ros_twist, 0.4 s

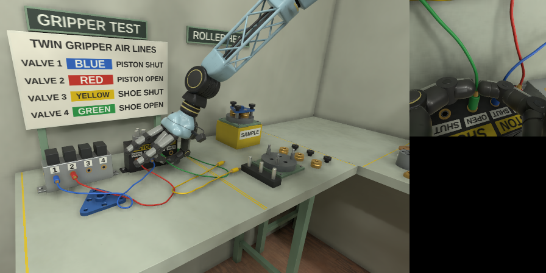R 812 -280 30, 32 26 -91, 35 86 37, 1, tips 0 -15 158, 30 115 165, 0 9 159, -30 119 162. Camera 417 326 369, 37 -87 -33, -91 -41 5

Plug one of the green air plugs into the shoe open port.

twist: {linear: {x: 0.003, y: -0.003, z: 0.007}, angular: {x: 0.02, y: -0.01, z: 0.02}}
gripper: {position: 0.000}
thumb: {thumb_x: 0.000, thumb_y: 0.003, thumb_z: -0.001}
index: {index_x: 0.000, index_y: -0.022, index_z: 0.015}
middle: {middle_x: 0.000, middle_y: -0.004, middle_z: -0.002}
ring: {ring_x: 0.000, ring_y: -0.026, ring_z: 0.017}
